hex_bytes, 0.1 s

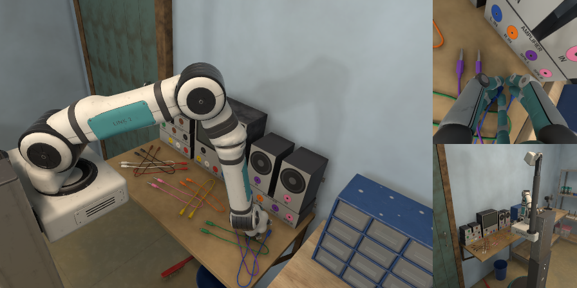R 207 800 709, 34 73 59, 72 21 -66, 26, tips 0 -16 147, 14 -5 147, 10 13 147, -23 21 151, -26 -3 151. Base. Camera 853, 4 55 83, 100 -7 0

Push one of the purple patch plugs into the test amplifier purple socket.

80B7227697DA80B82BEEB8008008008008008008008008008177DC7F78148017F5800800800
